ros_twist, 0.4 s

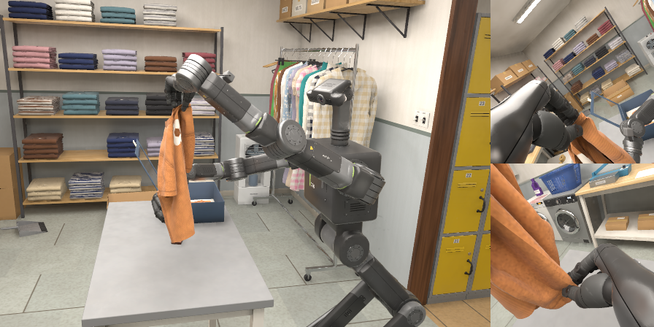R 616 23 186, -18 82 -55, 97 22 1, 0, tips 16 40 125, 22 53 126, 8 51 126, -12 47 122, -28 49 109. L 572 71 562, 6 -56 -83, -11 82 -56, 0, tips 15 -37 124, 22 -51 126, 4 -51 127, -12 -47 122, -27 -49 110. Base. Camera 683 1308 713, -23 -94 -26, -97 23 4

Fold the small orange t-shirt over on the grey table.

right_twist: {linear: {x: 0.015, y: -0.056, z: 0.021}, angular: {x: -0.13, y: -0.09, z: -0.04}}
right_gripper: {position: 0.000}
right_thumb: {thumb_x: 0.000, thumb_y: 0.000, thumb_z: 0.000}
right_index: {index_x: 0.000, index_y: 0.000, index_z: 0.000}
right_middle: {middle_x: 0.000, middle_y: 0.000, middle_z: 0.000}
right_ring: {ring_x: 0.000, ring_y: 0.000, ring_z: 0.000}
right_little: {little_x: 0.000, little_y: 0.000, little_z: 0.000}
left_twist: {linear: {x: 0.016, y: 0.061, z: -0.009}, angular: {x: -0.01, y: 0.06, z: 0.18}}
left_gripper: {position: 0.000}
left_thumb: {thumb_x: 0.000, thumb_y: 0.000, thumb_z: 0.000}
left_index: {index_x: 0.000, index_y: 0.000, index_z: 0.000}
left_middle: {middle_x: 0.000, middle_y: 0.000, middle_z: 0.000}
left_ring: {ring_x: 0.000, ring_y: 0.000, ring_z: 0.000}
left_little: {little_x: 0.000, little_y: 0.000, little_z: 0.000}
cmd_vel: {linear: {x: 0.000, y: 0.000}, angular: {z: 0.000}}
